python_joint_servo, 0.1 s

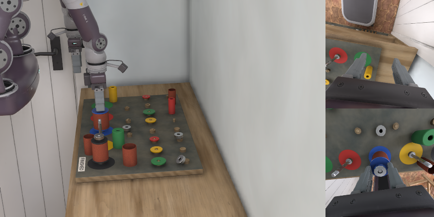R joints -33 21 35 101 -1 23 -151, 354 -1 119, 0 -1 -100, 8 -100 1, 39. L joints 27 3 32 131 -1 14 -26, 266 295 162, 0 1 -100, -1 100 1, 66. Torso joints 797. Base. Camera 428 -1650 798, 8 92 -39, 100 -10 -2
right.servo_j([-0.573, 0.375, 0.605, 1.757, -0.014, 0.407, -2.639])
right.gripper.move(0.039)
left.servo_j([0.473, 0.054, 0.551, 2.283, -0.012, 0.246, -0.455])
left.gripper.move(0.066)
torso.move(0.797)
base.move(0.000, 0.000, 0.000)

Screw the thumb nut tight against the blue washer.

right.servo_j([-0.571, 0.376, 0.604, 1.754, -0.013, 0.411, -2.533])
right.gripper.move(0.019)
